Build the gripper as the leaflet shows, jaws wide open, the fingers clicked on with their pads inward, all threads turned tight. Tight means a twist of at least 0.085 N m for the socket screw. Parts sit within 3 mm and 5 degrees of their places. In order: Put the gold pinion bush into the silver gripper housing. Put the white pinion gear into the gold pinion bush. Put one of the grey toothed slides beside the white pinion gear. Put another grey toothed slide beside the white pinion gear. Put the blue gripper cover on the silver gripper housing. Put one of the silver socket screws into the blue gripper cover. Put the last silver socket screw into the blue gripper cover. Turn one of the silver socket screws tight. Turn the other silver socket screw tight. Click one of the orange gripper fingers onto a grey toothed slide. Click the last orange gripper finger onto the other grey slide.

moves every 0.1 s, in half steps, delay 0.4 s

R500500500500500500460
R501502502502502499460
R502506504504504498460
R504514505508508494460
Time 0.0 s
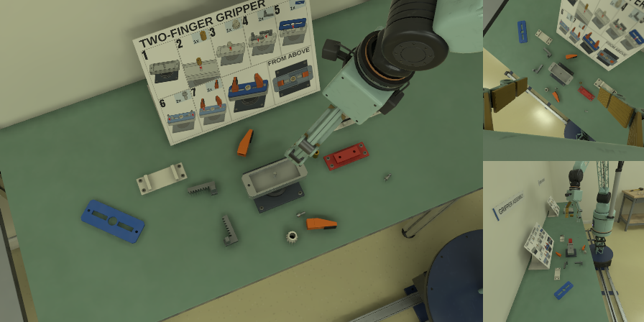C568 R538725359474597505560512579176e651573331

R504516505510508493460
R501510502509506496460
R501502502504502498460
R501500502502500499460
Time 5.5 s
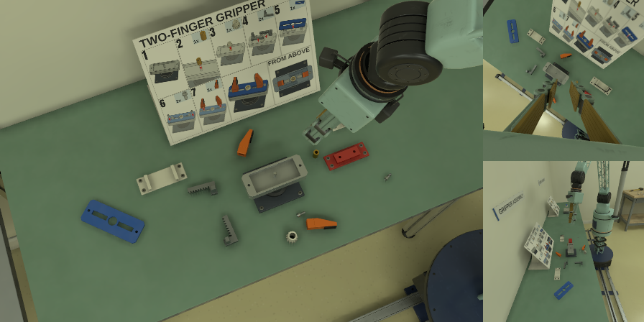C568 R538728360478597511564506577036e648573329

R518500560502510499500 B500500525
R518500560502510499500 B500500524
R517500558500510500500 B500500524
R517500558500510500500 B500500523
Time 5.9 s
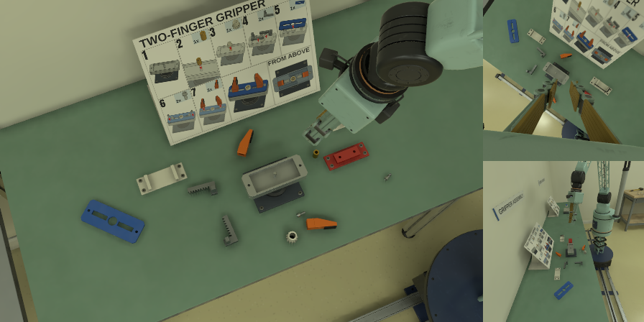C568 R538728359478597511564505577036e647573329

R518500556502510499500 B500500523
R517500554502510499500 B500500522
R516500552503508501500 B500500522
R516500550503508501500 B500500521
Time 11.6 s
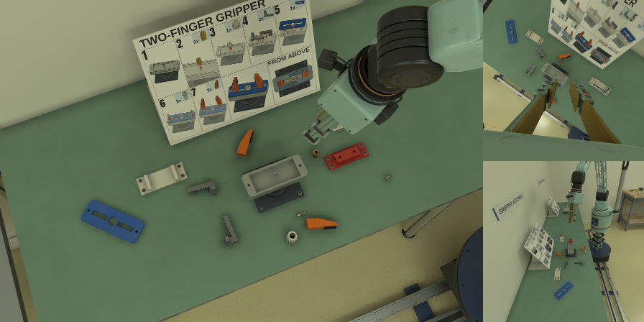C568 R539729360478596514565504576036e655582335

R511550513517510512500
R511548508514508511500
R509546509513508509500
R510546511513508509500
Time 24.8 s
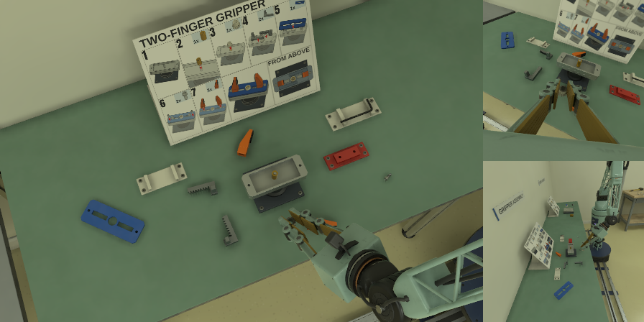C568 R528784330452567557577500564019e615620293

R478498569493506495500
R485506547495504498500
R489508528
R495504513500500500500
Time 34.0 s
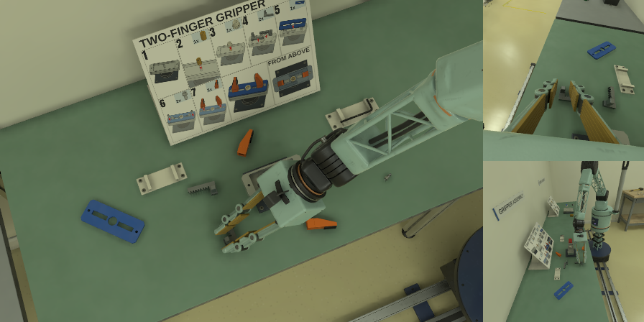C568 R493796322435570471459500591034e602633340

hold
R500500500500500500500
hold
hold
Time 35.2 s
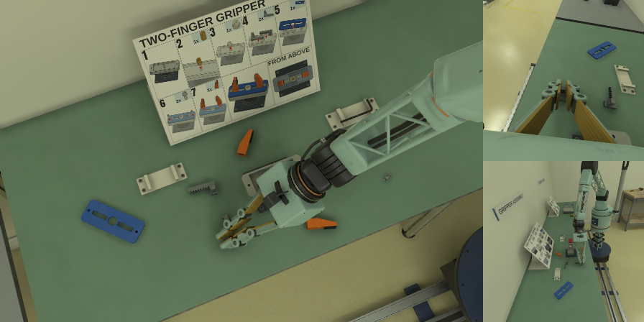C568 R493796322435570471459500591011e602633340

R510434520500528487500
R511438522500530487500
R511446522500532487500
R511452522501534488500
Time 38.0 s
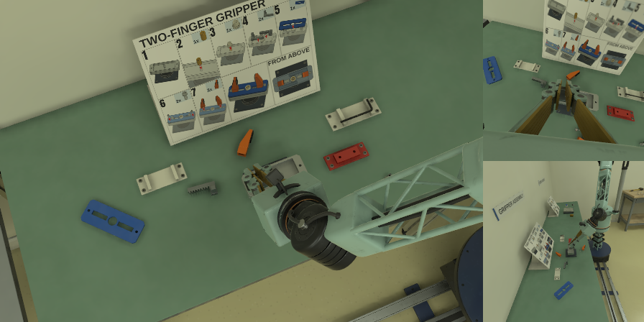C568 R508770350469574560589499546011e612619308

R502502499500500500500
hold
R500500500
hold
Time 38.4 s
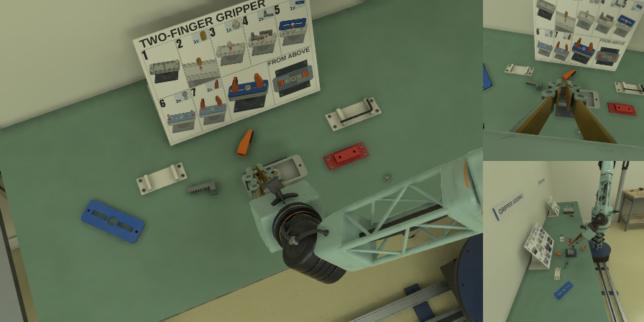C568 R509774351473570566592500538011e608625306

R500500500
R498504501
R498506501
R498508501
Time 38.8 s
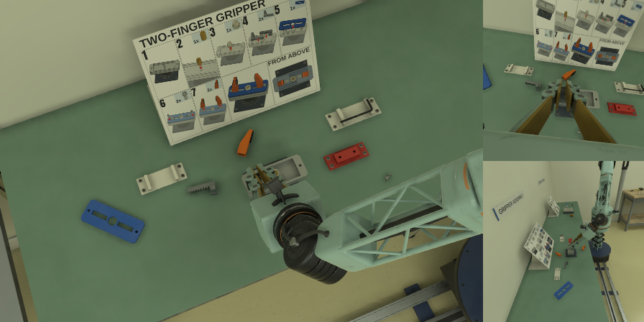C568 R509774351473570566592500538011e608625306

R500508500
R498510501
R499510503
R499510503
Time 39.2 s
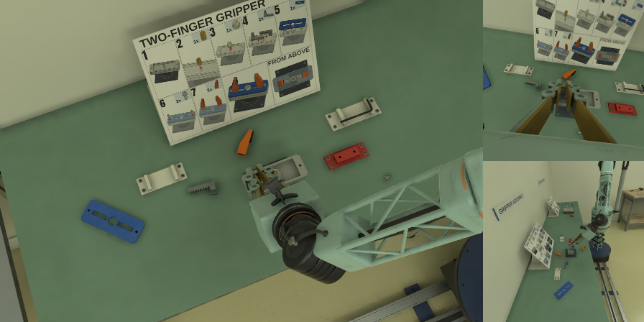C568 R509775352473570566592500538011e607626306

R500508500
R500508500
R500508500
R500508500
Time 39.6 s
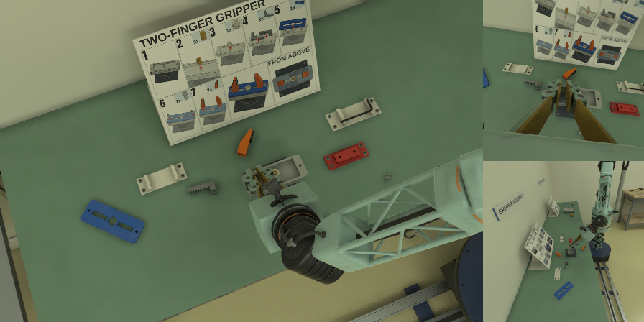C568 R509777352473570566592500538011e606627306

R500506500
R500508500
R502510499
R502510499
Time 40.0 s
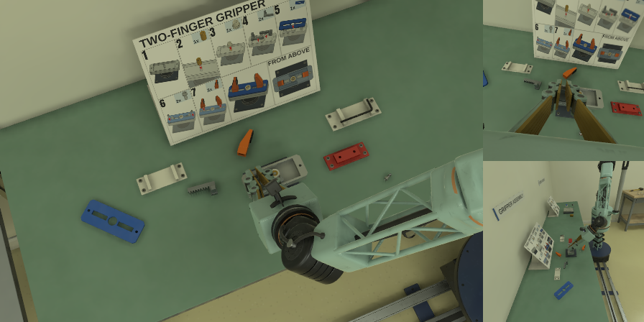C568 R508780352473570566592500538011e605629306

R502508499
R500506500
hold
hold
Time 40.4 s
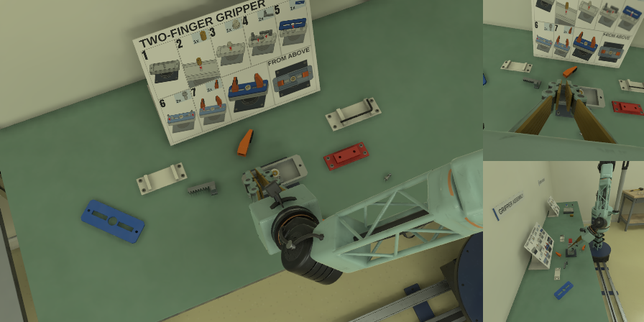C568 R509781352473570566592500538011e604630306

R500500500
hold
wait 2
R500500500500500500510
hold
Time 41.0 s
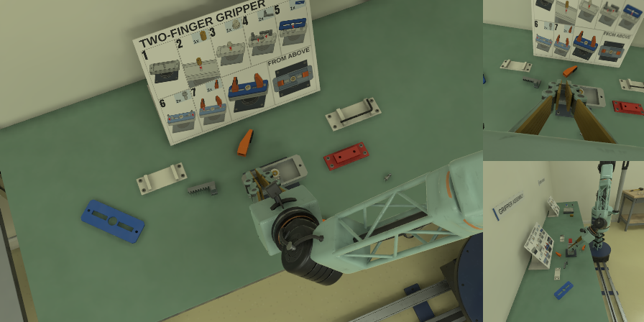C568 R509782352473570566592500538011e604630305

hold
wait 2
R502496499
R501488497
R501478493
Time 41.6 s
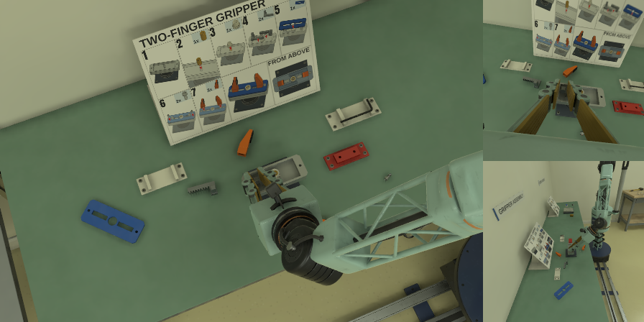C568 R509782352473570566592500538021e604630305

R495470489500502500500
R483464488503504501500
R463468489507506501513
R444480490511506504500
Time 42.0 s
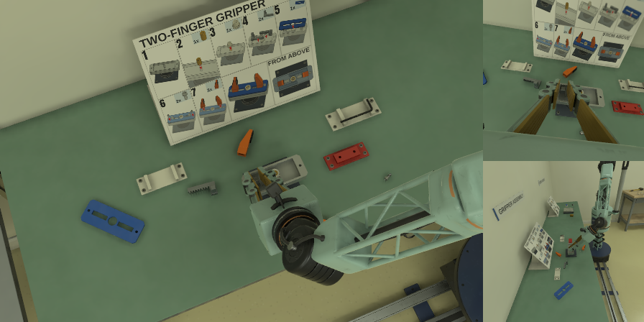C568 R509780351473570566592500538021e605629305

R432502489513508505500
R428530489516508506500
R430550489516506506500
R444560494514504506500
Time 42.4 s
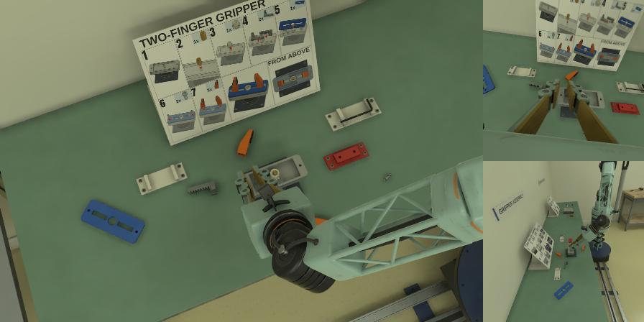C568 R504773349474568569594500535026e606629304

R461554497511502508500
R476542496
R486524498504498505500
R495510498
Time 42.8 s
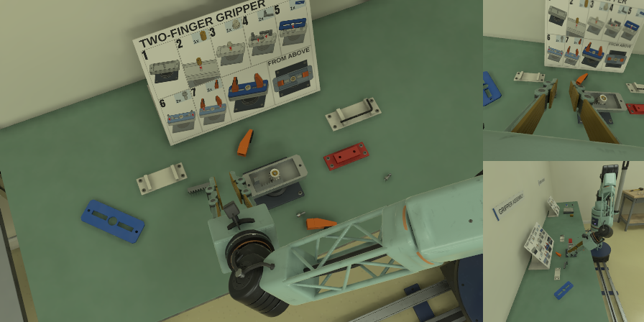C568 R489780347478562576596498529034e595646299

R497506499
hold
hold
R499508503
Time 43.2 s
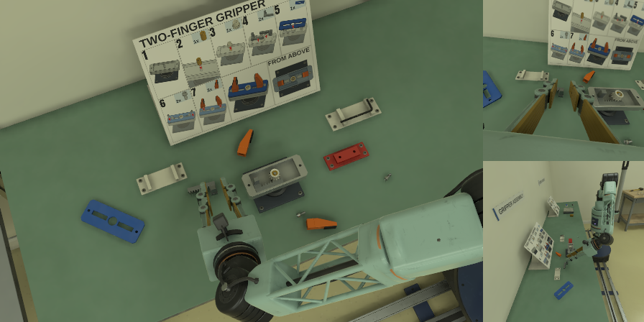C568 R485787346478558579596499527034e590659296

R499516507
R497526512
R496532515
R495532513
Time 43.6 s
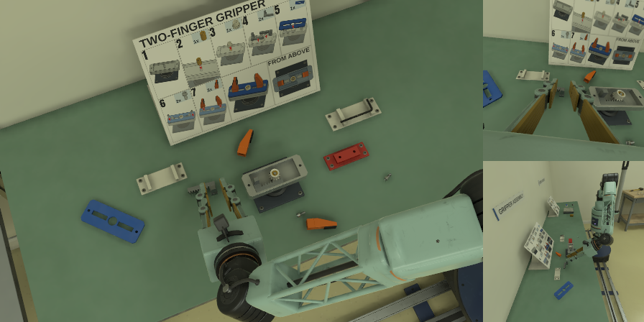C568 R484788347477558579596500528034e589660296

R496524511
R496514506
R497510504
hold
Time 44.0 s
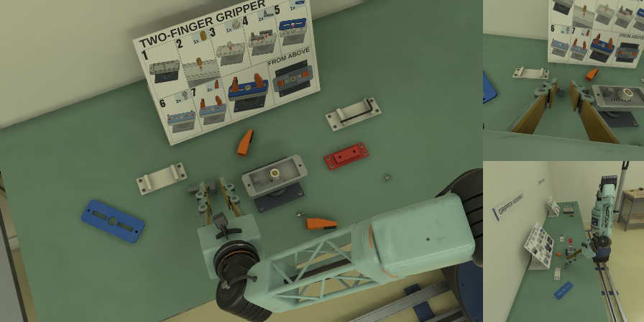C568 R484795349478558579596500528034e587665297

hold
hold
R500500500500500500466
hold
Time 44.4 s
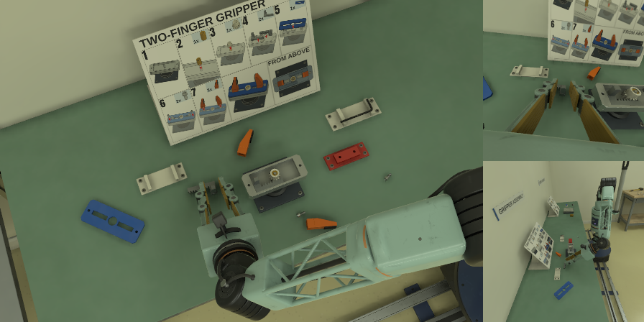C568 R483797350477557579596500528034e587667298

hold
hold
hold
hold
hold
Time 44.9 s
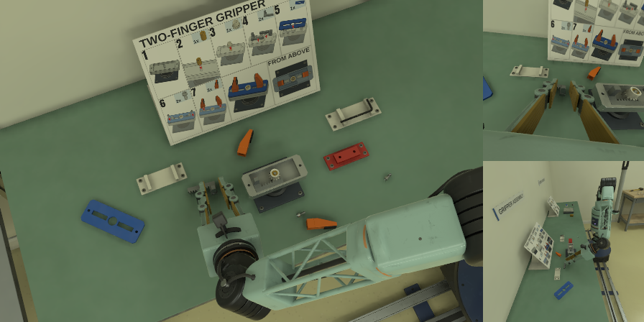C568 R483797350477557579596500528034e587666298

R501494502
R503486501
R510468502
R517452503
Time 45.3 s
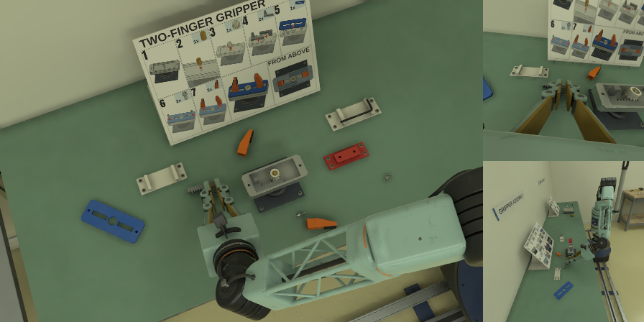C568 R483797350477557579596500528011e587666298

R528432507500498500500
R537422508
R549416509499500498500
R559420511499500498500
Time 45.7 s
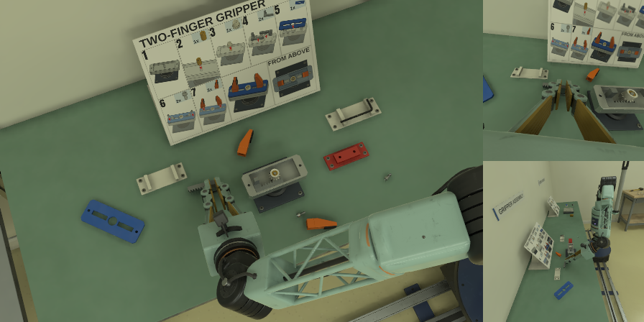C568 R484794351477557579596500528011e588663298

R567428514501500497500
R577438516501500497500
R585456519501498497500
R590472521500498496500
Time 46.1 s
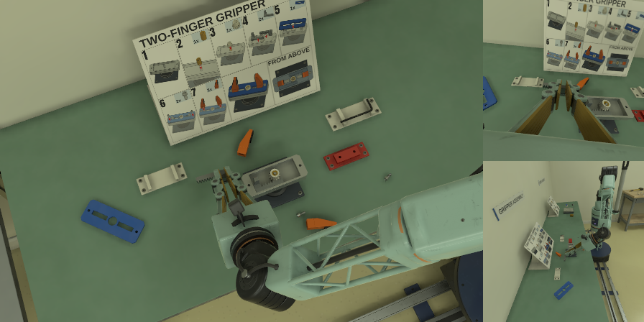C568 R492778352474557578595501531011e596646300

R588498521500500496500
R585520519500500496500
R572538516501500497500
R557544512
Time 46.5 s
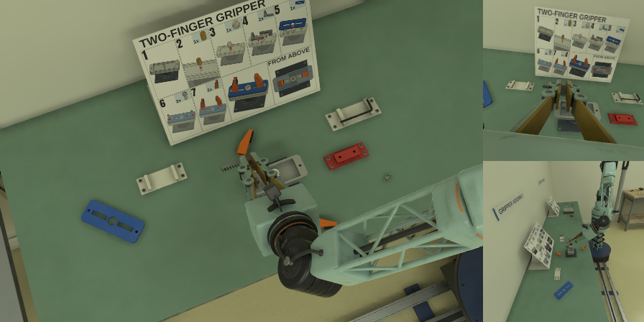C568 R508765355470557577594502535011e607626302

R537538507501502497500
R520528504
R510514502
hold
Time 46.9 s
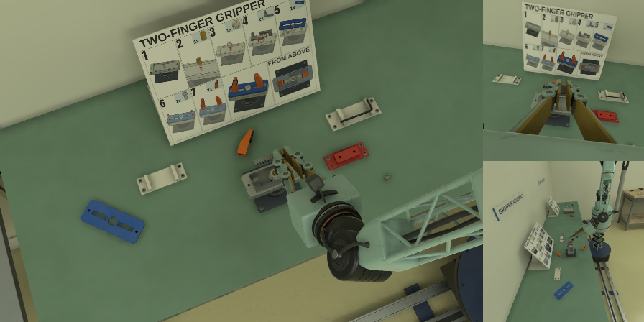C568 R527769359468557575592501539011e613619304

R502500499
hold
hold
hold
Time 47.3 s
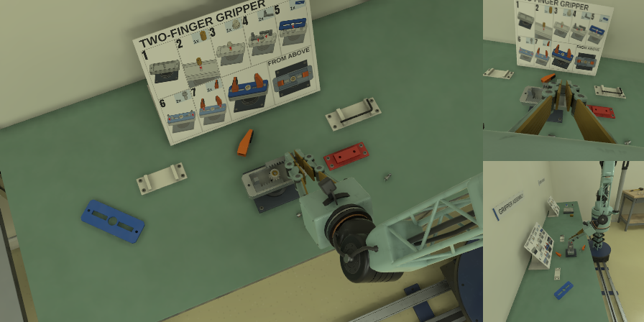C568 R531774360469557576592500538011e611621304

R500504500
R500508500498500501500
R500510500
R501510502
R500510500
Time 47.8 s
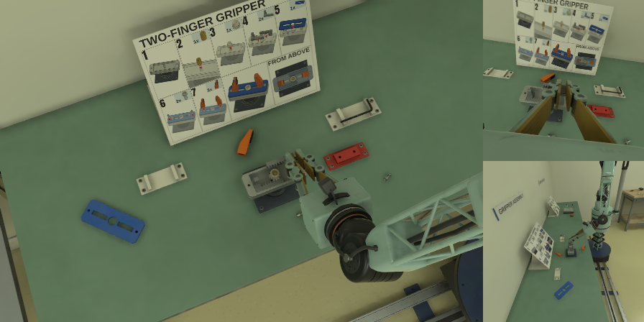C568 R531774360469557576593500538011e611621304

R502510499
R501508497
R501508497
R499508498
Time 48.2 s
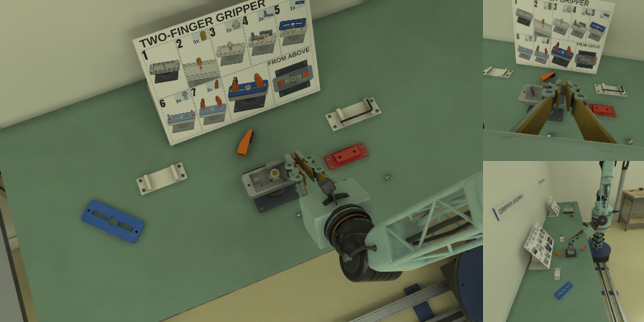C568 R531777360469558575593500538011e610623304

R500508500
R500508500
R502508499
R500508500
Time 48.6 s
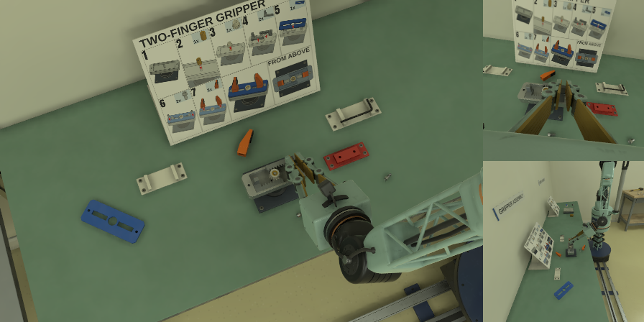C568 R531779360469558576593500538011e609624304

R500508500
R500510500
R500510500
R500508500
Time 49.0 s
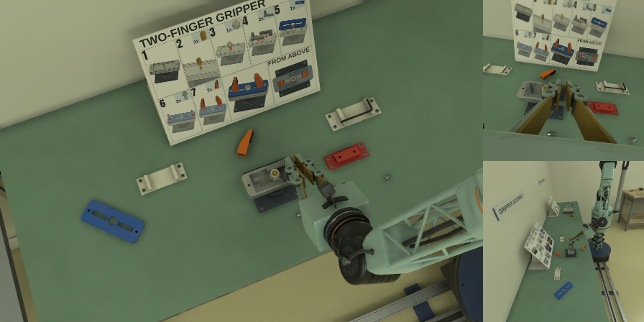C568 R531780360469558575593500538011e608625304

R500502500
hold
hold
R500500500
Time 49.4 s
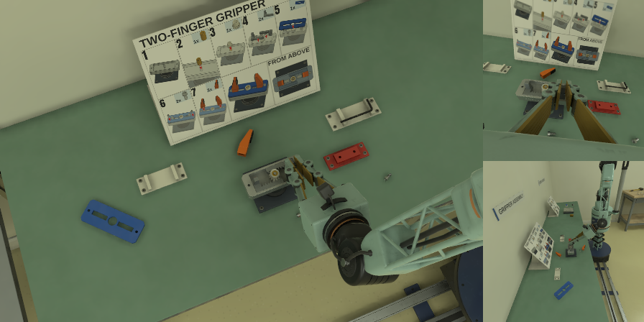C568 R531782360469558576593500538011e607627303

hold
R500500500500500500500
hold
R500500500500500500510
R500500500500500500500
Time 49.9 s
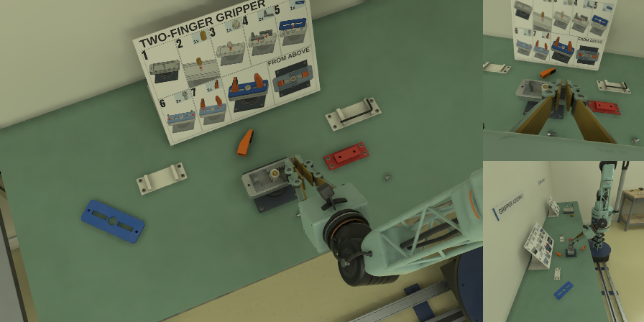C568 R531782360469558576593500538011e607627303

hold
hold
hold
hold
hold
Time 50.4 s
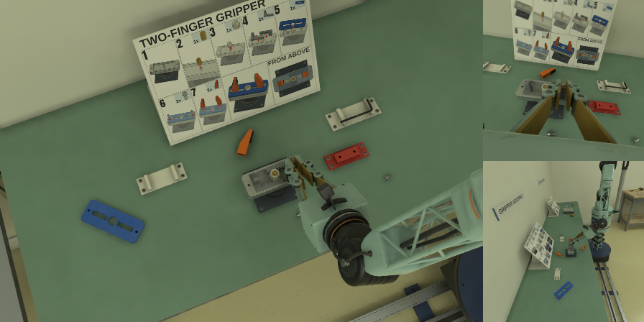C568 R531782360469557576593500538011e607627303

hold
hold
R501496497
R502490495499500498500
R500480491
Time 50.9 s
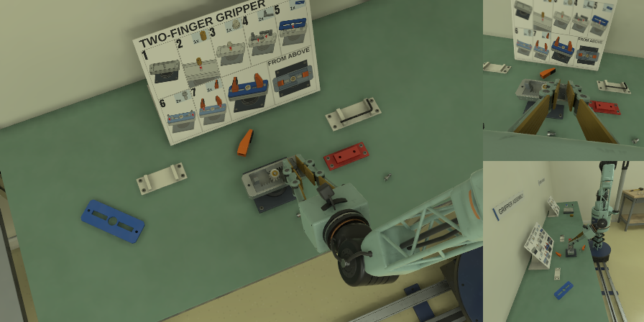C568 R531782360469557576593500538021e607627303

R492472488497498499500
R477466485496496500500
R456462483496494500540
R432462480493490499540
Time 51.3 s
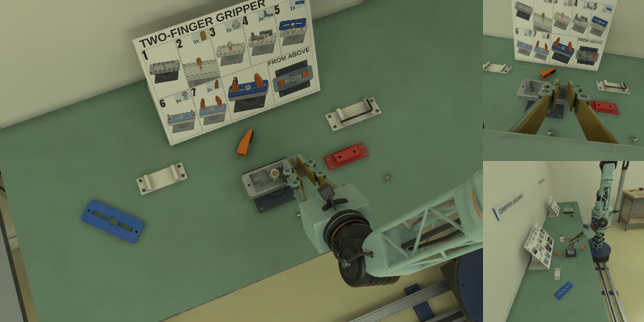C568 R531781359469558576592500538021e608626303

R418468478492488497540
R409474478492484497540
R402484477490482498540
R400490478490480498532
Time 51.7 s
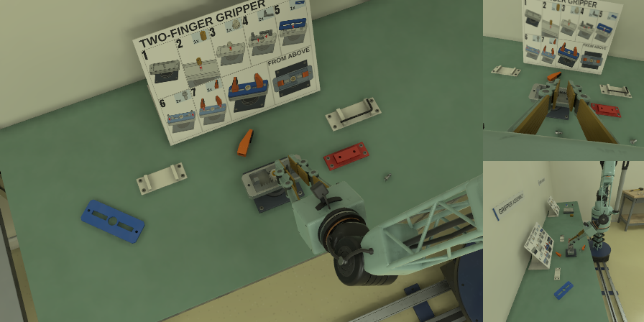C568 R524773355467560573591501541021e611621303

R399496476493478499500
R399502476494476501500
R397508477494474501500
R398514478494474501500
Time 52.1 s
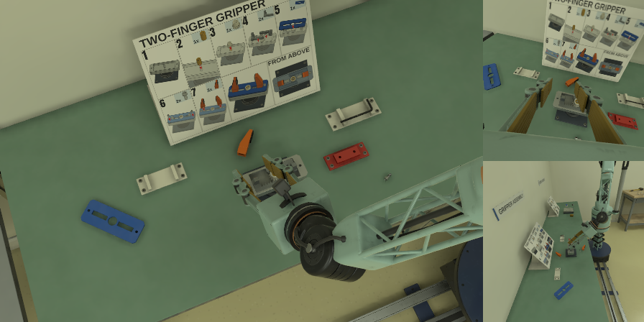C568 R505768351462566565587500550070e611621305

R399516476496474502500
R399518476496474502500
R399522476497472504500
R403528478498472505500
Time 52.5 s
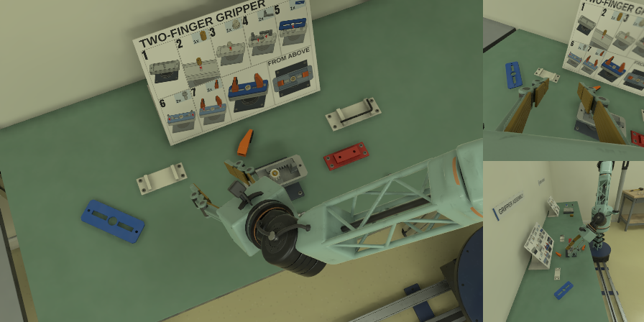C568 R481770345455570555577500564080e604630308

R403532478498472505500
R404536480498474505500
R406542481501474506500
R410548479502474508500
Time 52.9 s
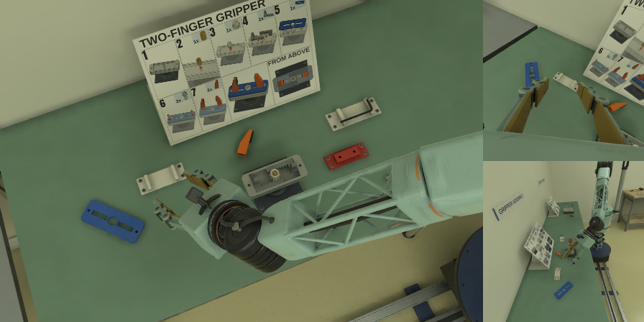C568 R462774340448572547567499574080e599638309

R414552479502476508500
R425550483502478508500
R438542488502482508500
R459528493500486509500
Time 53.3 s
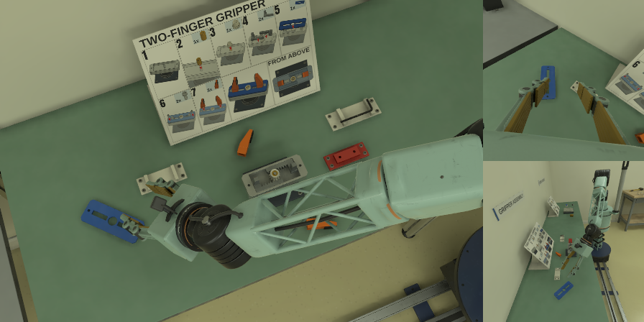C568 R443782336441572538554499584080e591653311

R474516497
R489508501
R494504501
R498500501501498502500
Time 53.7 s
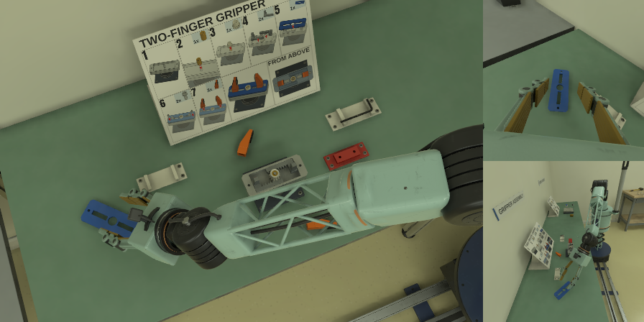C568 R428792332435570530542499591080e583671313

hold
hold
R500500500
R500502500
